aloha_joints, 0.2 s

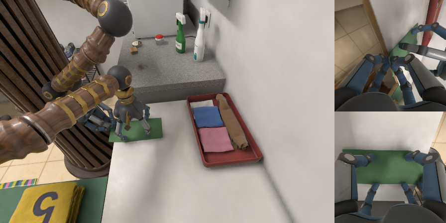R joints 40 77 -109 120 69 -81 -78, 519 -90 840, -1 1 -100, -95 31 1, 114, tips 0 -67 179, 67 -1 179, 0 67 179, -67 0 179. L joints -24 86 -134 122 45 -105 30, 398 -110 833, 76 7 -64, 39 74 54, 2, tips 0 11 177, 13 -3 176, 2 -11 175, -11 2 176. Torso joints 343. Base. Camera 834 -444 1419, -26 62 -74, 94 33 -5
[-0.425, 1.506, -2.346, 2.134, 0.792, -1.827, 0.524, 0.01, 0.000, 0.011, 0.177, 0.013, -0.003, 0.176, 0.002, -0.011, 0.175, -0.011, 0.002, 0.176, 0.701, 1.336, -1.900, 2.093, 1.207, -1.408, -1.367, 0.58, 0.000, -0.067, 0.179, 0.067, -0.001, 0.179, 0.000, 0.067, 0.179, -0.067, 0.000, 0.179, 0.343, 0.000, 0.000, 0.000]

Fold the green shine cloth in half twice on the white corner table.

[-0.425, 1.507, -2.345, 2.135, 0.792, -1.826, 0.524, 0.00, 0.000, -0.005, 0.167, -0.011, 0.000, 0.160, 0.000, 0.012, 0.160, 0.011, 0.000, 0.160, 0.702, 1.339, -1.897, 2.095, 1.209, -1.410, -1.368, 0.58, 0.000, -0.067, 0.179, 0.068, -0.001, 0.180, 0.000, 0.067, 0.179, -0.068, -0.001, 0.179, 0.343, 0.000, 0.000, 0.000]
